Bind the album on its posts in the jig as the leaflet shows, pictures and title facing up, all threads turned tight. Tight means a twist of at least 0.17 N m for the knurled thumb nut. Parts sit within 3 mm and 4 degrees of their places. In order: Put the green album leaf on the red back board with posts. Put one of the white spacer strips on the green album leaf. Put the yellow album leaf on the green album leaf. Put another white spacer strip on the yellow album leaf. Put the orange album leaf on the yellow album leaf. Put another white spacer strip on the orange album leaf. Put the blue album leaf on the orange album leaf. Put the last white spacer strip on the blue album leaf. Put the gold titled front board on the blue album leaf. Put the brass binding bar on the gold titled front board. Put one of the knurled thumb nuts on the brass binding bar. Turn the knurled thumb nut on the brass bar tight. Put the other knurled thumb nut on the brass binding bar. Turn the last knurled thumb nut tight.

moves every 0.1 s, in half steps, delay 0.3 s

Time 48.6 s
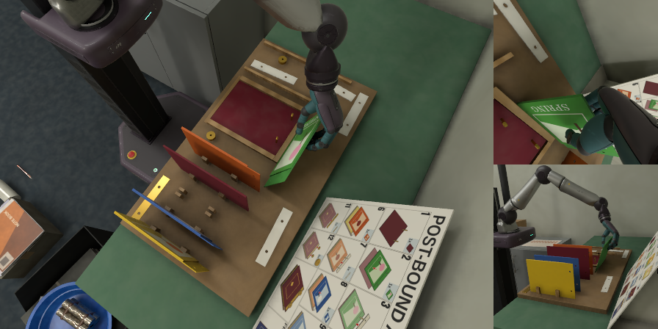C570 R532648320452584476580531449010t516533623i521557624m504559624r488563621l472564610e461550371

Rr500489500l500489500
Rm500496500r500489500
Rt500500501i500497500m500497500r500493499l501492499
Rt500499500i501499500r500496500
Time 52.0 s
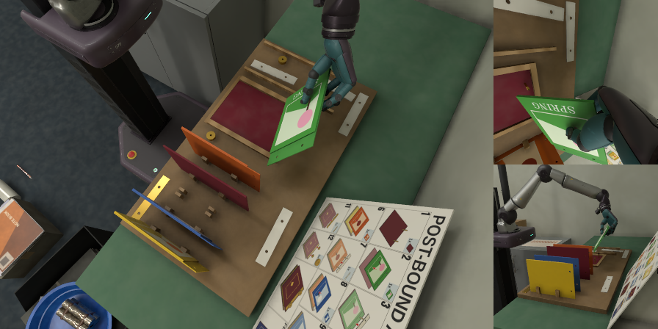C570 R531632334441557443578560479000t516535624i520551626m503550625r487549622l472549609e462547380

R425490551498450551500
R425490551498450551500t500512496m501498499r501500501
R426494549498450551500
R426498549499450549500
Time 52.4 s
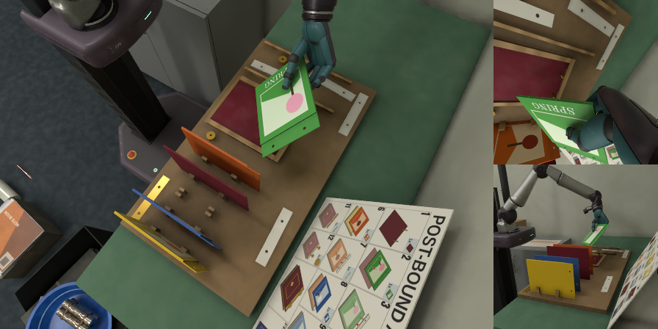C570 R521630342446540426561579498000t516535624i520551626m503550625r487549622l472549609e458541384

R426508549499450549500
R428518545499450549500
R437536537498450551500
R450552530498450551500
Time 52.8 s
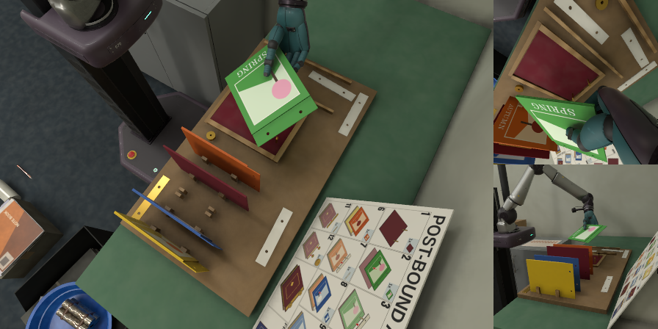C570 R509628349461526412535593511001t515535624i520551626m504551626r487550623l472549609e453536388

R465568518498452551500
R476576510499452549500e544540494
R485576503499454547500
R490570501500458543500
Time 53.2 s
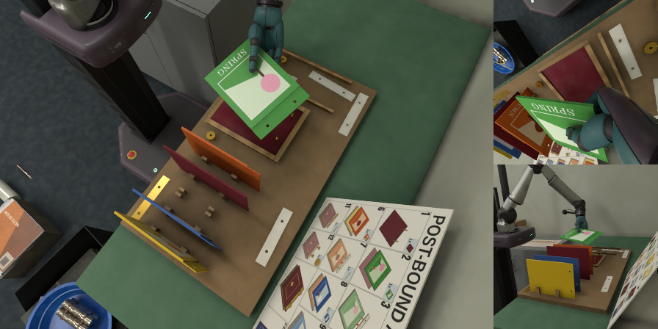C570 R501634355482516403503599516001t515535624i520551626m504551626r487550623l472549609e452534390

R493548501500470530500
hold
hold
hold
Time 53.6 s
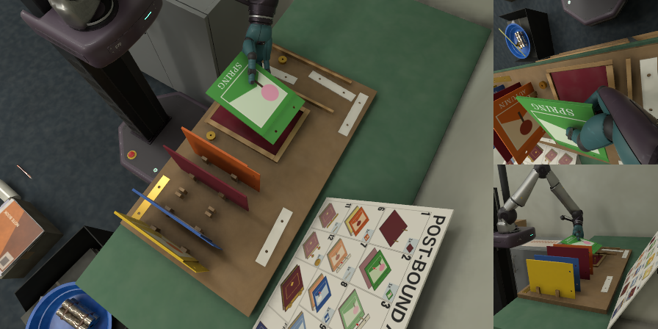C570 R500646356503513401473596512001t515535624i520551626m504551626r487550623l472549609e459541390

hold
hold
hold
R499498497
